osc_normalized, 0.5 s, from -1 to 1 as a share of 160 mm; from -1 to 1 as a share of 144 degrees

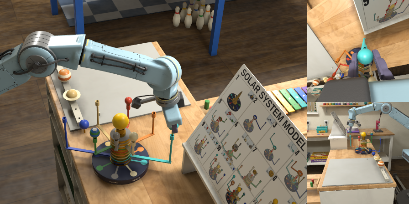R 716 -229 209, 21 2 -98, -16 -99 -5, 32. Base. Camera 239 -1226 1236, 29 70 -66, 94 -35 4

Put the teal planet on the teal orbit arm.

[-0.005, 0.000, -0.110, 0.000, -0.002, 0.000, 0.99, 0.000, 0.000, 0.000]
